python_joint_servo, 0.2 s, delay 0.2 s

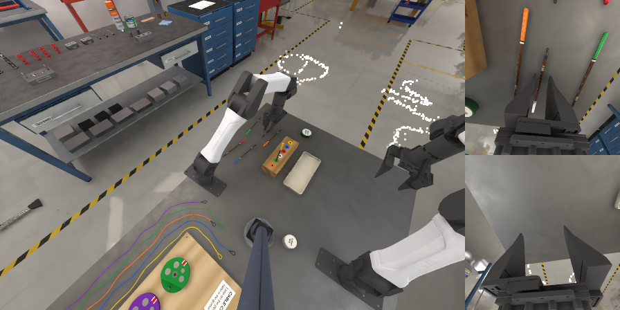R joints -1 26 74 82 88 2, 398 -295 115, -3 4 -100, 4 100 4, 75. L joints 12 48 61 75 88 6, 455 204 20, -8 -3 -100, 10 99 -3, 24. Camera -103 40 632, 45 31 -84, 57 -82 0
right.servo_j([-0.010, 0.459, 1.289, 1.423, 1.531, 0.027])
right.gripper.move(0.075)
left.servo_j([0.209, 0.837, 1.061, 1.313, 1.528, 0.107])
left.gripper.move(0.024)

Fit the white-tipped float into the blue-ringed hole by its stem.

left.servo_j([0.209, 0.842, 1.078, 1.288, 1.528, 0.106])
